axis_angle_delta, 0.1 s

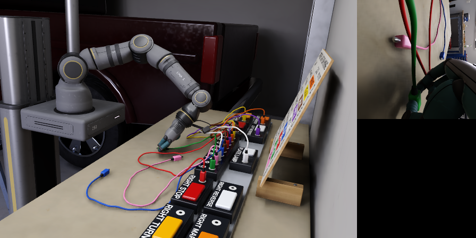R 439 -34 10, -54 6 -84, -11 -99 0, 4, tips 14 27 90, 15 49 92, 6 37 53. Base. Camera 821 -965 432, -32 90 -29, 94 35 6

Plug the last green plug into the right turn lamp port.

position: 0.1 0.0 4.9; rotation: -0.63 -0.74 0.22 1.1; gripper: 0.0; thumb: 0.2 1.8 -1.1; index: 0.3 -1.7 -1.3; middle: 0.0 0.0 0.0
base: 0.0 0.0 0.0
